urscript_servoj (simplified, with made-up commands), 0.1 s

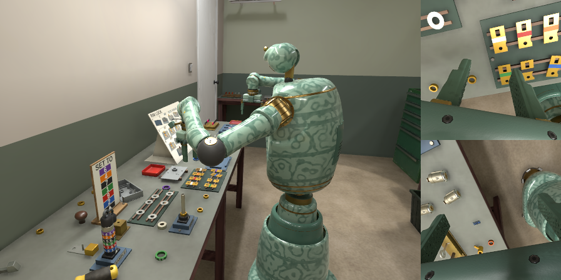R joints 132 82 -111 119 -122 118 -99, 399 -398 199, 1 0 -100, -100 -10 -1, 110. L joints 57 66 -36 124 138 -141 93, 403 332 145, -1 0 -100, -19 -98 1, 49. Torso joints 266. Base. Camera -173 1237 558, 45 -84 -30, -88 -47 0
right: servoj([2.3013, 1.4349, -1.9435, 2.0835, -2.1257, 2.0626, -1.7201])
right: rq_move(0)
left: servoj([0.9909, 1.1574, -0.6340, 2.1719, 2.4106, -2.4548, 1.6219])
left: rq_move(142)
set_torso([0.266])
set_base([0.000, 0.000, 0.0000])

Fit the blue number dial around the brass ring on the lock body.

right: servoj([2.3033, 1.4360, -1.9426, 2.0845, -2.1259, 2.0654, -1.7221])
left: servoj([1.1734, 0.9733, -0.8620, 2.1018, 2.3526, -2.4538, 1.7138])
set_base([0.000, 0.000, 0.0004])
